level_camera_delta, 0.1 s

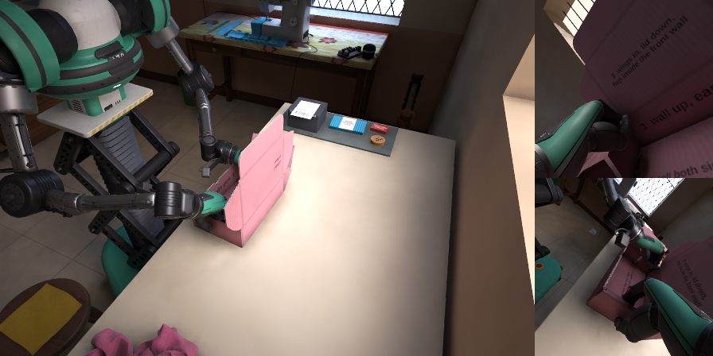R -141 658 563, 9 100 1, 50 -6 86, 12, tips 15 32 124, 22 59 124, 6 60 124, -10 43 54, -22 42 51. L 27 648 729, 70 69 -18, -67 72 19, 0, tips 35 -65 102, 21 -42 63, 5 -40 63, -10 -38 59, -22 -37 55. Base. Camera 697, 0 66 75, 100 0 0

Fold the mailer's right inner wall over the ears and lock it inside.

R500516498501500504513t500493500i501507501m500507501r500497508l500499503 L508516501498498494500t499499500i500500500m501500505r500500500l499500501 B500500500
